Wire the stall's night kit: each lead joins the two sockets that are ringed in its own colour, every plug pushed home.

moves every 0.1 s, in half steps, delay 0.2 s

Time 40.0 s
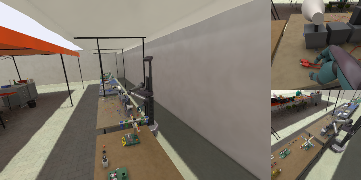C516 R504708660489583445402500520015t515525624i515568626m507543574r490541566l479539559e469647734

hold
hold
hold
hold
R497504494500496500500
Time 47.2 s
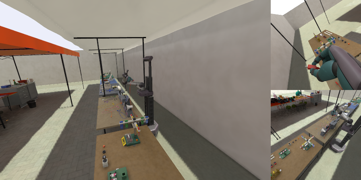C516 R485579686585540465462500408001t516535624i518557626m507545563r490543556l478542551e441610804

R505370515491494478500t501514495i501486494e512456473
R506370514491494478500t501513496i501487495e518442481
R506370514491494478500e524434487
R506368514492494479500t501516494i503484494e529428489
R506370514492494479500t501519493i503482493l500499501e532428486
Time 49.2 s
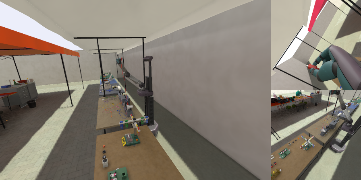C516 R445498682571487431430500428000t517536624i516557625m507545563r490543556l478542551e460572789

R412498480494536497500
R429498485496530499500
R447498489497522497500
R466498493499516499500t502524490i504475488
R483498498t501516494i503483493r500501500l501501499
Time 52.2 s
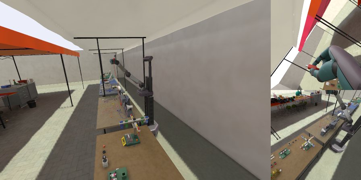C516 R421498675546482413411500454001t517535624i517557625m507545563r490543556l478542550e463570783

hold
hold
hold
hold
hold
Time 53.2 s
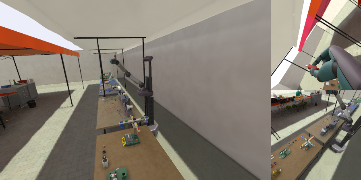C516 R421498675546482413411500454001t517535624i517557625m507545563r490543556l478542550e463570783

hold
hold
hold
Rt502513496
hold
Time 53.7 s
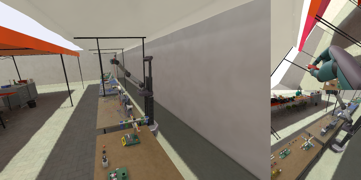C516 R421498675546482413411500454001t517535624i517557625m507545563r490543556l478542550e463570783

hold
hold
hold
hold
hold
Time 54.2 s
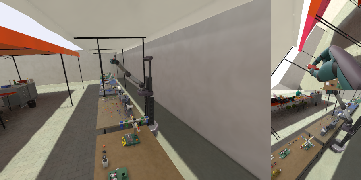C516 R421498675546482413411500454001t517535624i517557625m507545563r490543556l478542550e463570783

hold
hold
hold
hold
hold
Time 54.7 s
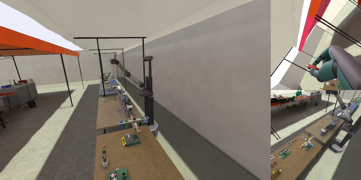C516 R421498675546482413411500454001t517535624i517557625m507545563r490543556l478542550e463570783

hold
hold
hold
hold
hold
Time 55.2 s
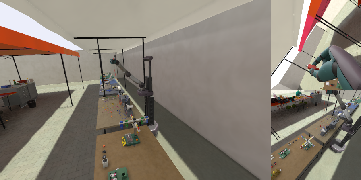C516 R421498675546482413411500454001t517535624i517557625m507545563r490543556l478542550e463570783

R490508505500504500500
R477520504500508500500
R456536503500514500500
R442550500501518501500
R424562499501524501500e478524518
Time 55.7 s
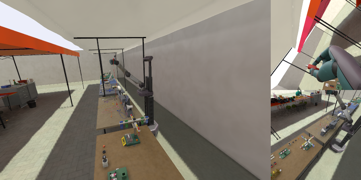C516 R418500675543483412410500456001t517535624i517557625m507545563r490543556l478542550e463571784

R412574497503528500500e478526515
R404580497503532500500e479524511
R402582496503532500500
R401582497503534500500
R402584499504532501500
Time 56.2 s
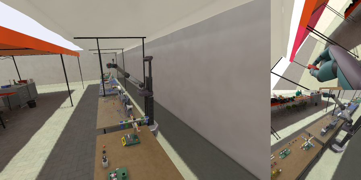C516 R400515674526484405403500474001t517535624i517557625m507545563r490543556l478542550e458575788

R402586501504530501500
R405588504504528501500t502516495i502485494l500499501
R408590515507522501500t501513496i501487495
R416592528510514501500t501516495i501484494
R429596552514502500500t501514496i502486495
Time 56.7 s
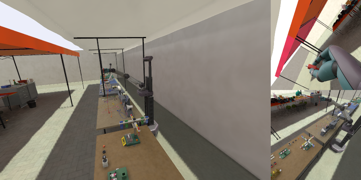C516 R377534673504487401400500496001t518535624i517557625m507545563r490544556l478542551e456579787

R446594572520492499500t501513496i502487496e455568551
R463592589525486499500i502487495
R473588596531484502500
R477590594534486505500t501515495i503484494
R479590593535488503500t501518493i503481492
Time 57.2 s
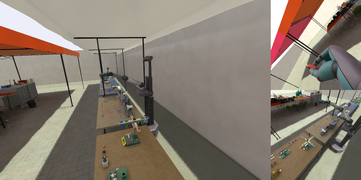C516 R364555685505501400400500495001t518535624i516557626m507545563r490544556l478542551e448589794

R479590593537490505500t501521492i504479491
R477590594540490504500t502524490i505476489
R479590593540492504500t501526489i505474487
R477592591540492504500t502527488i506473486e498522531
R479592590538494506500e497522530
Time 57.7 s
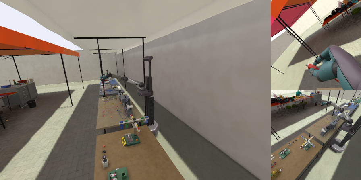C516 R359576704513528405401500486000t518536624i516557626m507545563r490544556l478542551e446596807

R477592591538494506500e497522527
R479592590540494507500t501520492i504480491
R479592590540494507500t499512496i502487495l500500499
R479592587540494507500
R479592587540494507500
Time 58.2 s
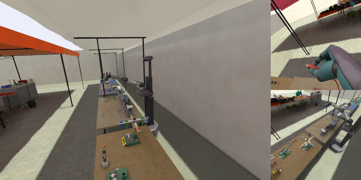C516 R353597724515554417402500482000t517536624i516557625m507545563r490544556l478542551e446600814

R479594587538494509500l501500500
R481594587538492509500
R487596584536488509500e496528519
R494598582536484509500e496534521
R505604579530478509500
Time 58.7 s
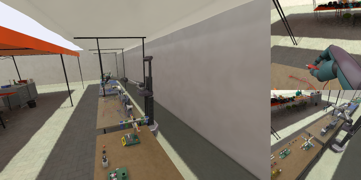C516 R348618743515576436403500477001t517535624i516557625m507545563r490544556l478542550e446602819

R518606572526470508500
R532604560519462507500
R544596547511456505500
R552586535506454503500
R559576525501452501500
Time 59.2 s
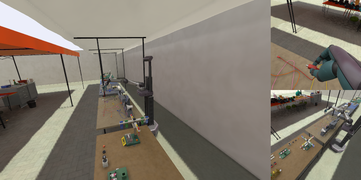C516 R351641759521587456409500458001t517535624i516557625m507545563r490544556l478542550e446610826

R560570518499452499500e500558514
R561568514497452497500
R561568514497452497500
R561568514497452497500
R563568515497452497500
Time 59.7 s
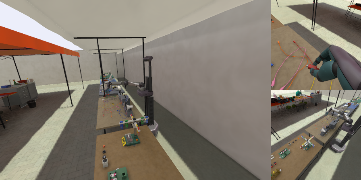C516 R363658765534588466429500429001t517535624i516557625m507545563r490544556l478542550e446622832

R561568514498452496500
R563566512498450496500t500514495i503485494
R563566512498450496500t500512496i503486495
R563568512498452496500t500515495i503484494e492542479
R564568514498452496500t500513496i501487495
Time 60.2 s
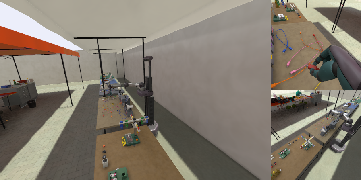C516 R376672768546586479459500409001t516535624i516557625m507545563r490544556l478542550e446631832

R563568512500452494500
R564566511500452494500t501514495i502485494
R564568511501452496500t501513496i502487495
R565568512501452496500
R567568514500452497500
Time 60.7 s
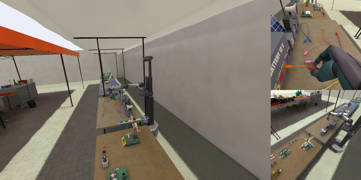C516 R390687772553584496493500400001t516535624i516557625m507545563r490544556l478542550e445639828

R568566512500456497500e504538496
R568560515500466497500
R566552515500478497500
R556538514
R544528511
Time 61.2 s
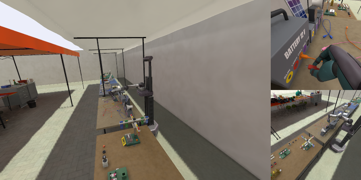C516 R404701775554583513525500403001t516535624i516557625m507545563r490544556l478542550e446646827

R526514508
R513506504
hold
hold
hold
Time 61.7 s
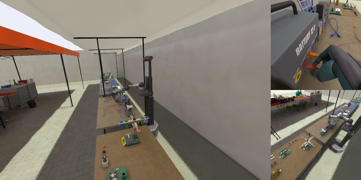C516 R410706777554583515527500404001t516535624i516557625m507545563r490544556l478542550e450649834

hold
hold
R501498496
hold
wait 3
R503498500500504500500
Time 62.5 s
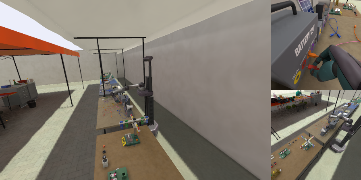C516 R410706777554583515527499404001t516535624i516557625m507545563r490544556l478542550e449649834

R504498501500508500500
R506498500500510500500
R507498501500512500500
R507498501
R510498501
R511498502
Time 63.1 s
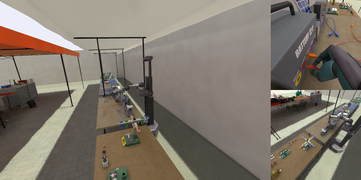C516 R411706777555583512521500402001t516535624i516557625m507545563r490544556l478542550e451649836

R513498504
R513498504
R513498504
R511498505t503515495i503486495
R513500507t504517494i503483493e506506508
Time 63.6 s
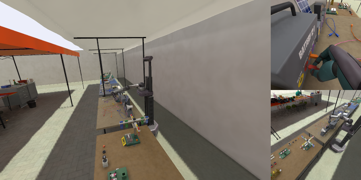C516 R413706777555583511520500402001t515535624i516557625m507545563r490544556l478542550e452650839

Rt505519493i504480492e507508507
Rt504522492i504477490
Rt504524490i503474487
Rt504526489i500471485
Ri504472486
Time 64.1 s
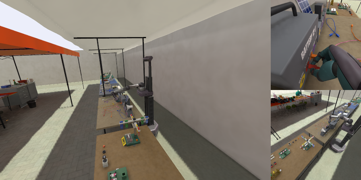C516 R414706778555583511520499402000t516536624i520557626m507545563r490544556l478542550e453650840

R504500501
Rt506528487i506471485
R509498503t506529487
R513498504i506470485
R516502504t507529487
R517504505
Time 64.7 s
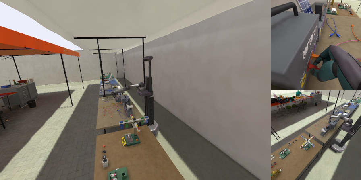C516 R414706778555583511520499402000t515536624i516557625m507545563r490544556l478542550e453650841

R517504508
R517502508
hold
hold
Rt506528487
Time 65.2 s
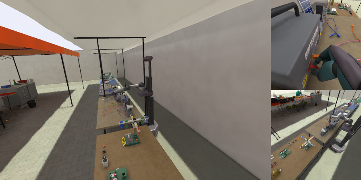C516 R415706778555583510520499402000t513537624i516558626m507545563r490544556l478542550e454650843

hold
hold
R506502500
R498502496
R498502496
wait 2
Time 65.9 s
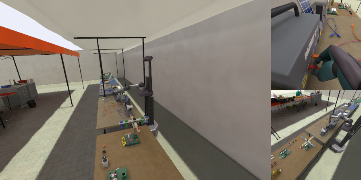C516 R415706778555583511520499402000t513537624i516558626m507545563r490544556l478542550e454650842

R501500499
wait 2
Rt502515495i503484494
Rt499500500i499500500
Rt500498500i500502500
Rt500497500i499504500
Rt500491499i499510499m500500502r500499502l500499501
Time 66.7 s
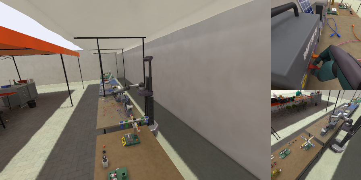C516 R415706778555583511520499402001t514536624i516558626m507545563r490544556l478542550e454650841

Rt501490499i499510499m500497504r500498506l500499503
Rt501493500i499506500m500500505r500498504l501498506
Rt501498501m500500504r500498506l500500504
R499492499m499500506r500499505l500499502
R490478496m499500505l500500502
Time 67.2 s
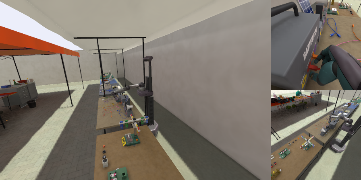C516 R415706778555583511520500402015t514525623i515569625m507543566r490542560l478540554e453650841

R480458495499504501500m500500505
R473436491497510503500m500500502r500500501l500500503e494478497
R476422494493518507500m500500502
R486416498492528512500
R499418501489536514500r500500501l501500501
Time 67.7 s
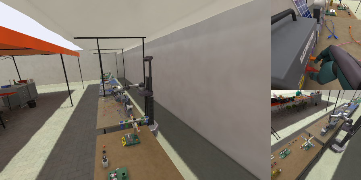C516 R412700777555583509518499402015t514526625i515569626m506543573r490541565l478540558e452647840

R506420503488540516500e553484578
R509424503488542516500e560492576
R509424503489542517500
R509424503491542516500
R511424502492542517500
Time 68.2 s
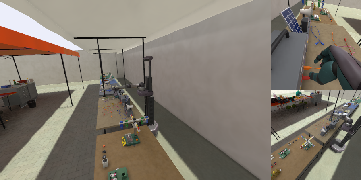C516 R410684776546588490494492400015t514526625i515569626m506543574r490541566l479539559e461643853

R511426500492542517500e565480559
R511426500493542519500e561476552
R511426500493542519500e564474549
R511426500495544520500e562462545
R513426498496544519500e561450541
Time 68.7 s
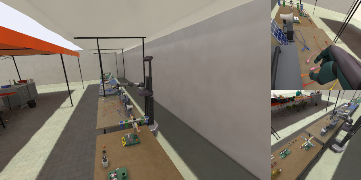C516 R411669776531592475468485406015t514526625i515569626m506543574r490541566l479539559e474638867

R514426497498544520500e558440535
R513426495499544518500
R513426495501544520500
R513428495502544518500
R513426495503544520500
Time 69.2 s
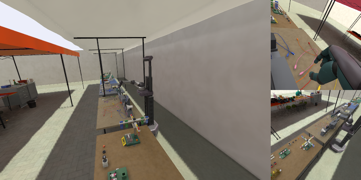C516 R412652775505594466440476424015t514526625i515569626m506543574r490541566l479539559e486627875

R513426495503544520500e563356485
R513426493503544520500e566346468
R514428491505546518500e566344450
R512428490506546517500
R510430490506544517500
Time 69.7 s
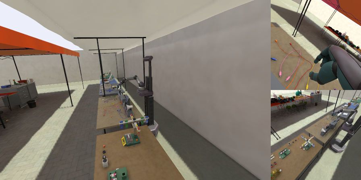C516 R413637775481594471423467446015t514526625i515569626m506543574r490541566l479539559e499599875

R508434491506542514500
R507444493506536511500
R505454494505530510500
R504470496504520507500
R503484497
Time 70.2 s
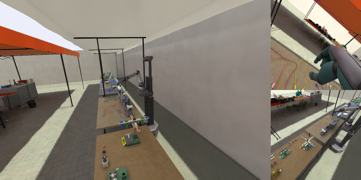C516 R414622774463592484413460470015t514526625i515569626m506543574r490541566l479539559e510572862

hold
hold
hold
Re510488490
R503498500e530464468
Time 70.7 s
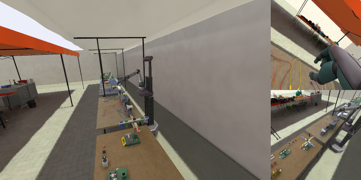C516 R414618773459591490412458477015t514526625i515569626m506543574r490541566l479539559e511567857

Re548442443
Re556434426
Re555434415
Re551440411
Re548446408
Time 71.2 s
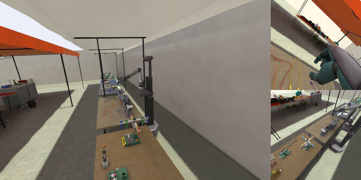C516 R414618773459591490412458477015t514526625i515569626m506543574r490541566l479539559e518560850

Re543454408
Re536464415
hold
hold
R501500501
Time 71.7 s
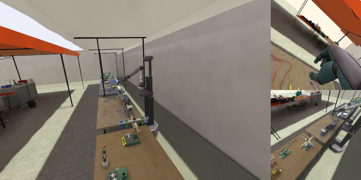C516 R414618773459591490412458477015t514526625i515569626m506543574r490541566l479539559e528548831

R500500503
hold
hold
hold
B499503505
B496511517
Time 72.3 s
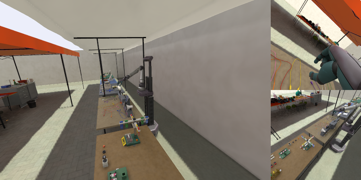C516 R414618773459591490412458477015t514526625i515569626m506543574r490541566l479539559e529547828

B493521533
B490531548
B487538559
B485543567
B484545571
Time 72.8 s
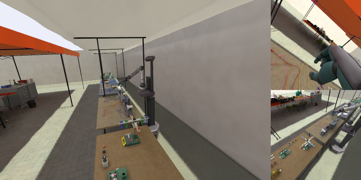C516 R424618751461591485415458467015t514526625i515569626m506543574r490541566l479539559e532547820

B484546572
B485544570
B486539563
B488533553
B491525540
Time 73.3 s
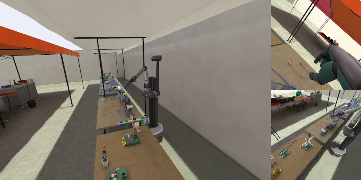C516 R457618703466591476427458446015t514526625i515569626m506543574r490541566l479539559e543547797

B495515525
B499506511
B502507510
B504516522
B505528539
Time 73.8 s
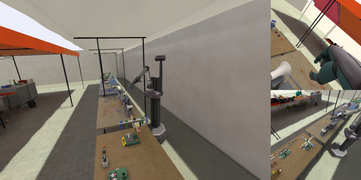C516 R474618687468591472433458439015t514526625i515569626m506543574r490541566l479539559e551547788

B506538553
B506545563
B507549569
B507551572
B507550571
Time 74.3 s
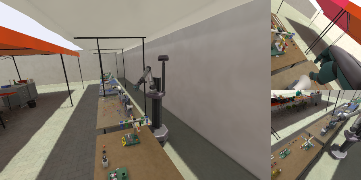C516 R501618656474591467445458428015t514526625i515569626m506543574r490541566l479539559e558547772

B506546566
B505539558
B505531546
B504521531
B502511515
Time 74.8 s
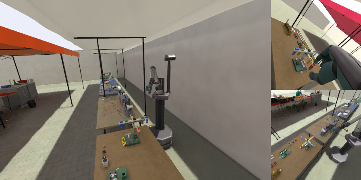C516 R547618623482591462464458417015t514526625i515569626m506543574r490541566l479539559e574547748

B502505509
B507508517
B514517532
R505502494500500500500 B520527547
B525535558
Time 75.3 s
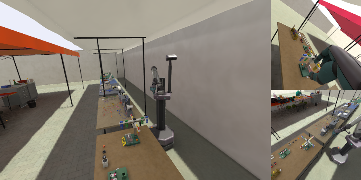C516 R559618615486591460470458415015t514526625i515569626m506543574r490541566l479539559e579547741

B527539567
R503500500 B529541571
B528541572
B527539569
B524535563
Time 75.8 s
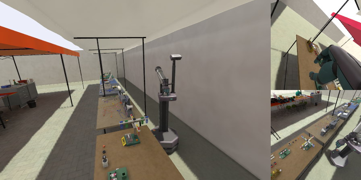C516 R604618588495591458490458410015t514526625i515569626m506543574r490541566l479539559e593547718

B521529553
B516522539
B510514524
B505506511
B506503511
